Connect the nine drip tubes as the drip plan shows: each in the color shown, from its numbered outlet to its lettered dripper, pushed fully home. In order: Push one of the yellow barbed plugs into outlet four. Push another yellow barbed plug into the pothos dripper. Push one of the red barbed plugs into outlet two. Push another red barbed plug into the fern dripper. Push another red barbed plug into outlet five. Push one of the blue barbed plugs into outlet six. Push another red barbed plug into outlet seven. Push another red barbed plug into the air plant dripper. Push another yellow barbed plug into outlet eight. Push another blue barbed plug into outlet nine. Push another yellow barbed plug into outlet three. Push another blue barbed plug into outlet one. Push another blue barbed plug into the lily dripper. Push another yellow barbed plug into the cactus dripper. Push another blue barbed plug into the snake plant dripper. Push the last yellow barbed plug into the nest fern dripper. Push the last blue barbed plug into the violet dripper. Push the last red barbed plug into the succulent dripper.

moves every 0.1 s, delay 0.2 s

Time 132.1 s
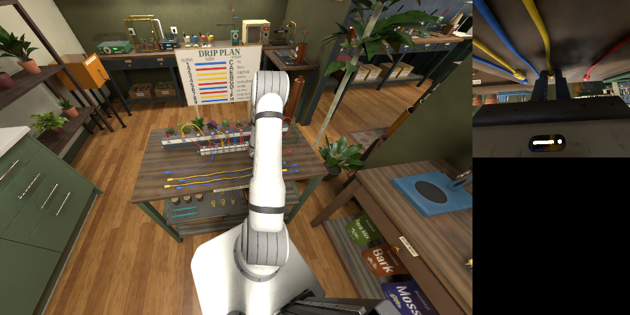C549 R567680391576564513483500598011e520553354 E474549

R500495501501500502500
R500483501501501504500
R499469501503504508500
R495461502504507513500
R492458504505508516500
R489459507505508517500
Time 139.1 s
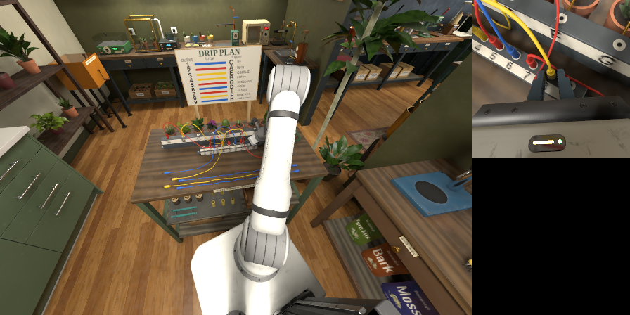C549 R517669426457577547573500568020e531545345 E474549

R512460488495492485500
R511459490494492483500
R511459492494492482500
R511460491494492482500
R516462488494491482500
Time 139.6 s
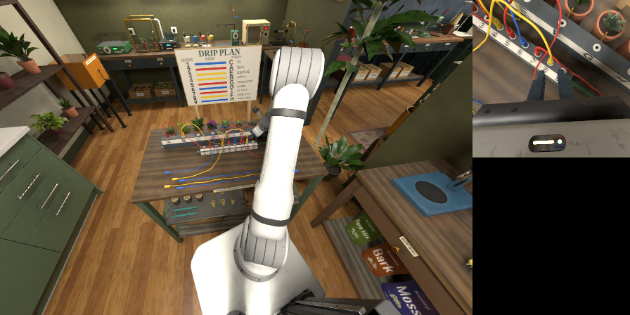C549 R523650420470588537564490576020e526533331 E474549

R521466484494491482500
R526472481494492482500
R529477479494492483500
R532484477493492483500
R533489475493492482500
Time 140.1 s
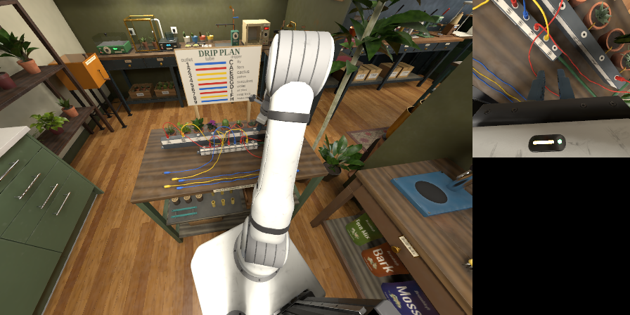C549 R533633413494597525547481586020e523526319 E474549

R534495474494491482500
R534499474494491482500
R534505474494492482500
R532512476494492482500
R529520478494491482500
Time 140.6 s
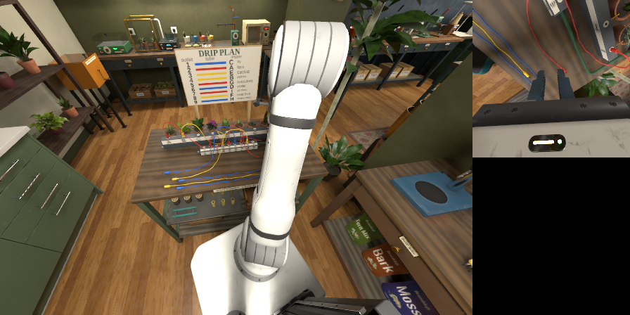C549 R549629400520597515528479594020e522523313 E474549

R527526480494491482500
R523532483494492482500
R518537486494492482500
R514540490494492482500
R511541492494492483500
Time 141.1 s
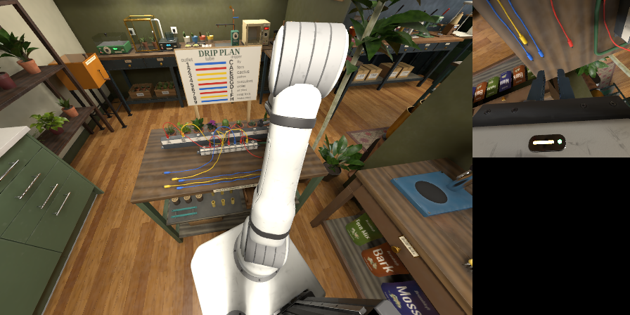C549 R563640390547588511508484598020e523525318 E474549

R509541494494492483500
R506541495494491483500
R505538496495492483500
R504533497496493486500
R503520498498496491500
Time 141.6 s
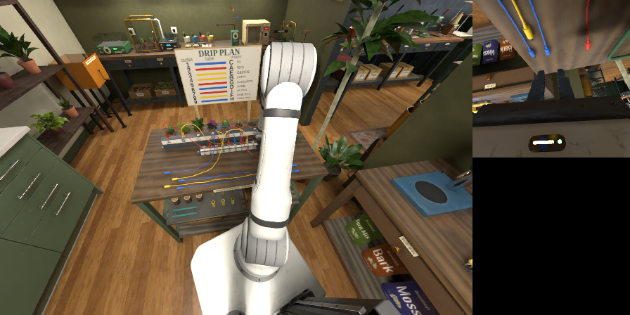C549 R568661386569572511490495599020e522538339 E474549

R501508499499498496500
hold
hold
hold
R511503501
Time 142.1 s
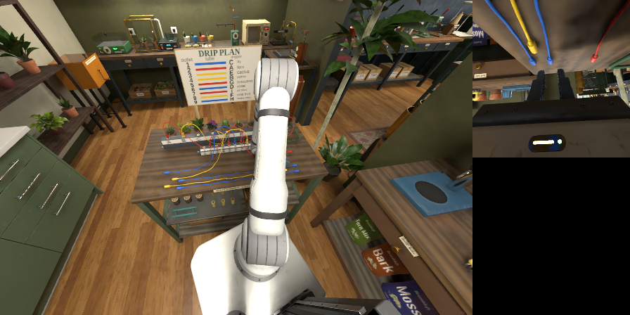C549 R568668386576564512484500599020e521544345 E474549

R522507502
R531512504
R531514505
R523518503
R514520502
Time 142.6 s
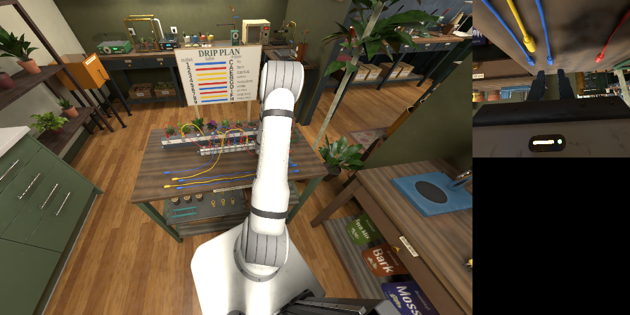C549 R577672387576564512484500599020e528547348 E474549

R505517501500499500500
R501512500
R500506499
hold
R500502500
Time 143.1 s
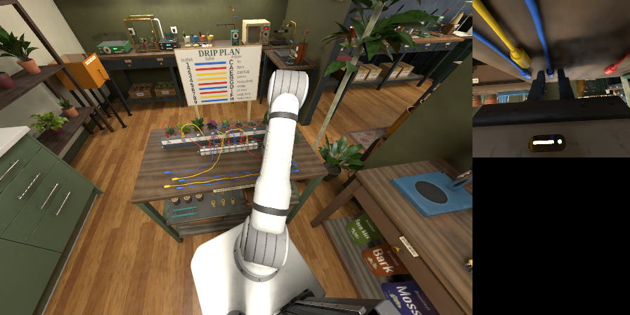C549 R583680387576564513484500599020e532553352 E474549

hold
hold
R500502500500500501480
hold
hold
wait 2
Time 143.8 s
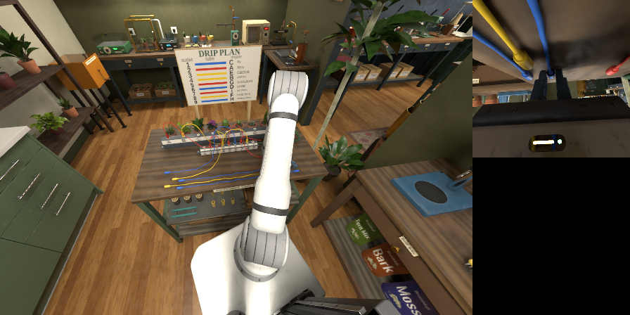C549 R583680387576564513484500599012e532553353 E474549

hold
R500495501500501502500
R500483501501502504500
R498469502503504507500
R494460503504506512500
R490457505505507516500
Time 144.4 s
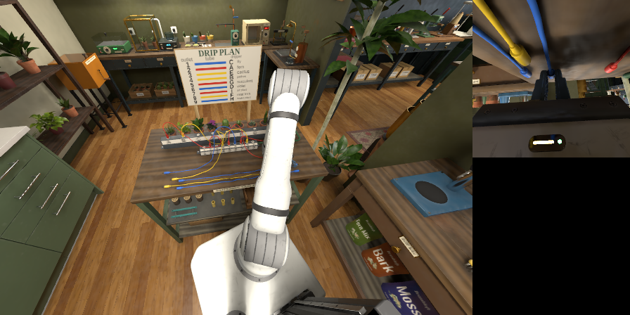C549 R582676387574567512486498599011e531547347 E474549

R487456508506508518500
R485457510506509518500
R484458511505509518500
R483460511505508517500
R481461512506508517500
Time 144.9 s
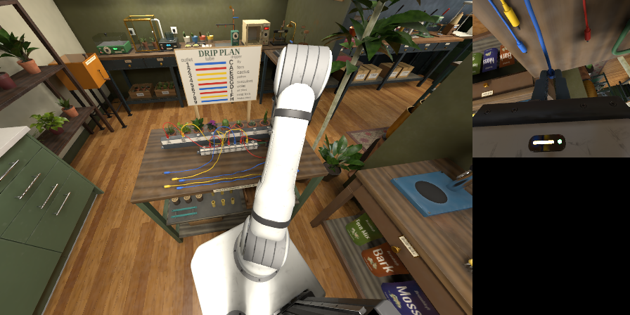C549 R577654391554583510501487599011e529531327 E474549

R477463514506509518500
R474467517505509518500
R470471519505508518500
R467476520506508518500
R465481522506508518500
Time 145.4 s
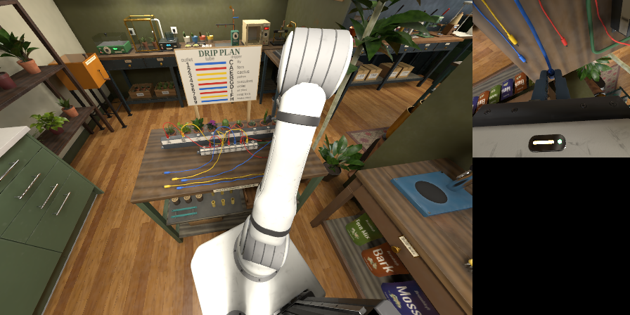C549 R566635398529595513521480596011e527525317 E474549

R464486523505509518500
R462491524505509518500
R461496524506509518500
R462502524506508518500
R463509525506508518500
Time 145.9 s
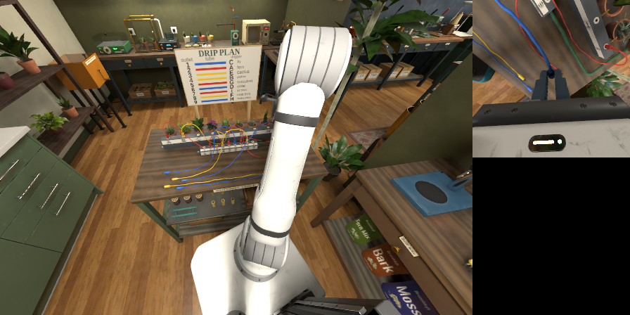C549 R548627410502598521541480589011e526526318 E474549

R466518524505509518500
R470527522505509518500
R476534519506509518500
R482540516506509518500
R488544513506509517500
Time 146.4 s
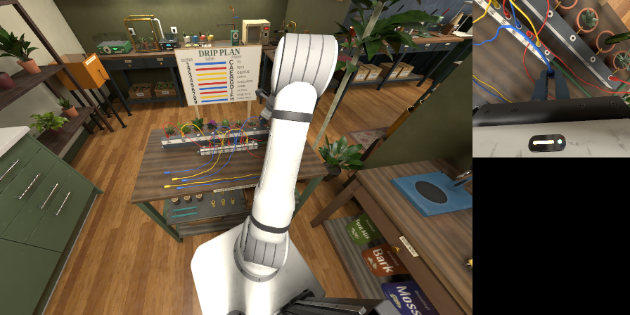C549 R531635422477592532559487580011e527531328 E474549

R492546511506509517500
R495543508505508515500
R497538505503506511500
R499527503502503507500
hold
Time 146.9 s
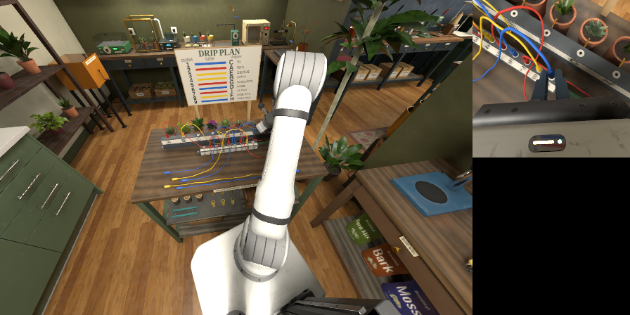C549 R525655428458579545572498570011e533542341 E474549

hold
R500500498
hold
R500502500
R499506499
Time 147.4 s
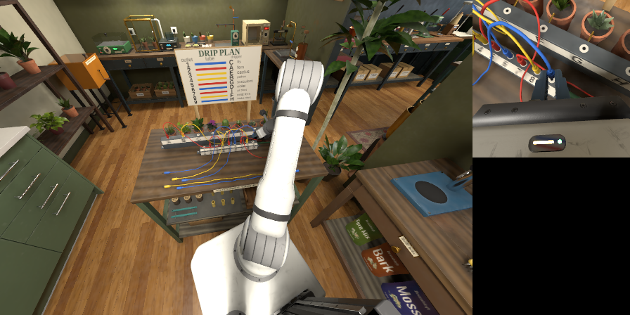C549 R525660429456576547573500568011e534544343 E474549

R499511499
R499515499
R500515499
R500514499
R500512500
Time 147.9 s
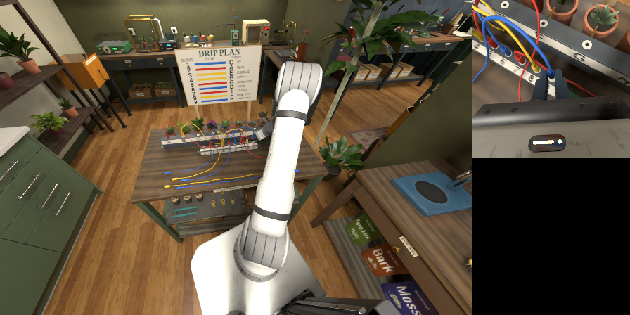C549 R525665428456576547573500568011e535547346 E474549

R500507500
hold
hold
R500508500
R500514500
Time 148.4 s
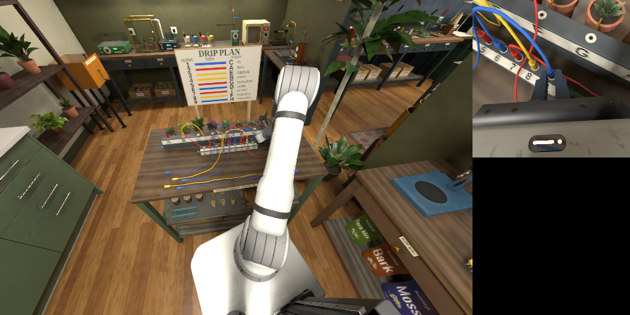C549 R525668429456576548573500568011e536548347 E474549

R500516500
R500517500
hold
R500512499
R500507499
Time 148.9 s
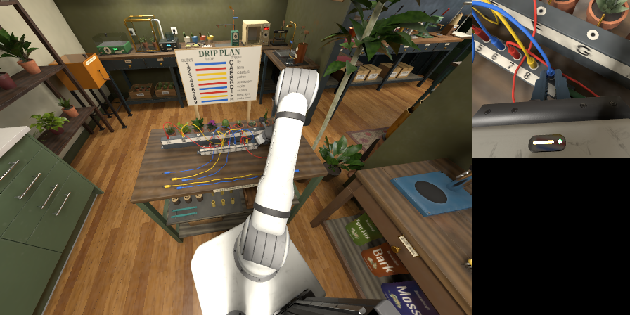C548 R525671429455575548573500569011e537550350 E474549

R500502499
R500501499
hold
hold
R500501499499500499510
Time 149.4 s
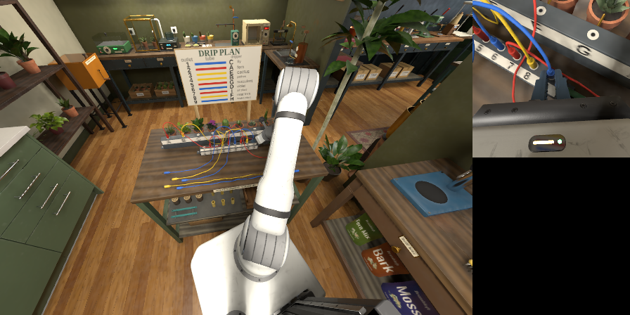C549 R525670429455576548573500568011e536550348 E474549

R500501499499500499509
hold
hold
hold
hold
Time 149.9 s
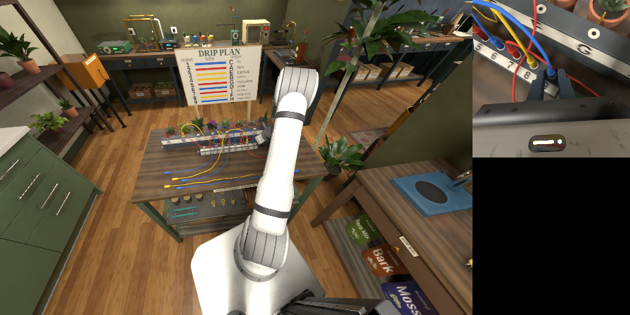C549 R525671428456577547573500568020e536550348 E474549

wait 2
R505489495
R509477490499501501500
R510466485496505503500
R508462484491509504500
R500460485488512506500
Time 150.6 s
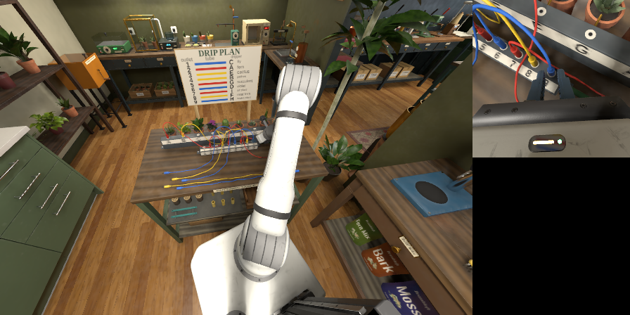C549 R527665426456577547574501567020e536544343 E474549

R492459486487513506500
R484461486486514507500
R480462486486514507500
R476466484486513507500
R473470481487513506500
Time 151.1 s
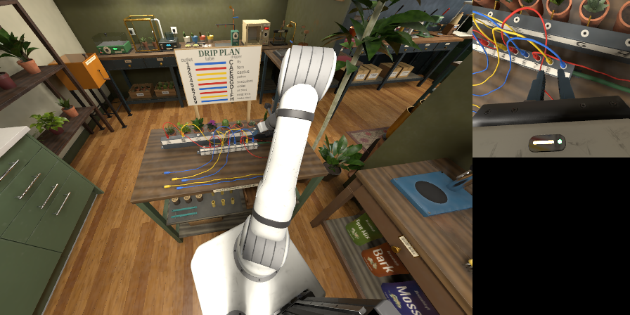C549 R524645418457581540586522547020e530532328 E474549

R469476479487514507500
R467480478487514507500
R465485477486513507500
R464489476486513507500
R463492475486513507500
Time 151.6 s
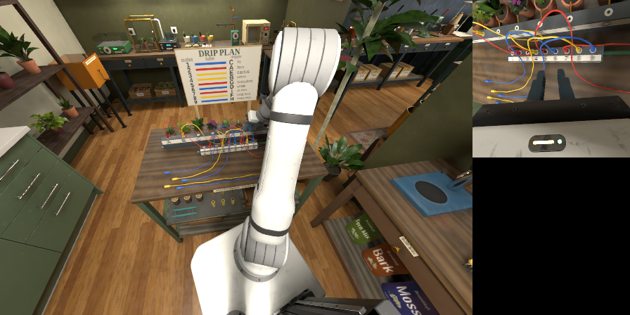C549 R509631409457584531590539519020e522524316 E474549

R463495475487513507500
R463497476487514507500
R463499476487514507500
R463499475486513507500
R463500475486513507500
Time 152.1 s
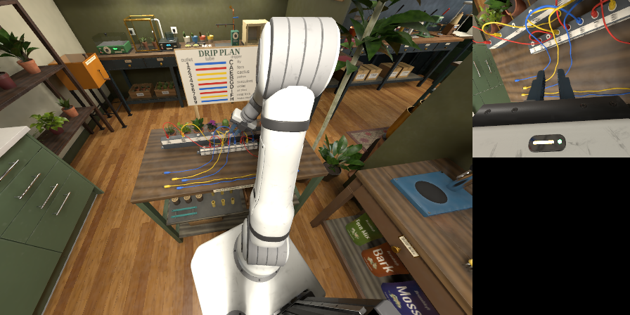C549 R490628396453585522585550487020e516521309 E474549

R463500475487513507500
R463499475487513507500
R463499475487513507500
R463499476487513507500
R463501475486513507500
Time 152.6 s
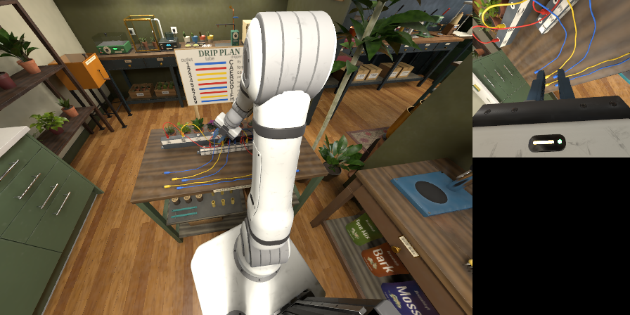C549 R471628384447584514572553456020e511519304 E474549

R463502475486513507500
R464505475487514506500
R464507476487514506500
R465511476487513507500
R466515478487513507500
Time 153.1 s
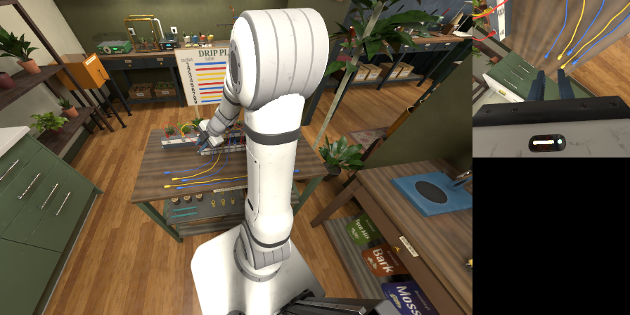C549 R452630372441580509552546429020e507519301 E474549

R468519479487513507500
R469522480487514507500
R472528481487513507500
R474531484487513507500
R478535486487513507500
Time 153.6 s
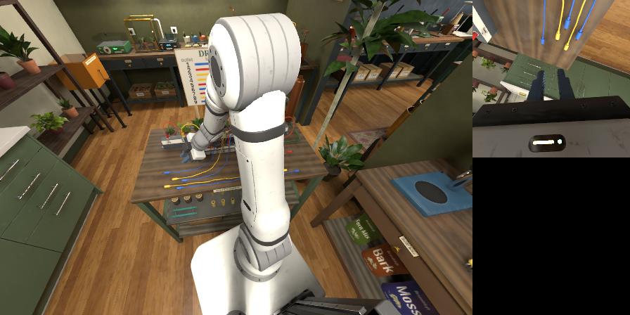C549 R435639361434575506528532410020e499522307 E474549

R481537488487514507500
R485540489487514507500
R486540491487513506500
R488537493488512506500
R490532494490511505500
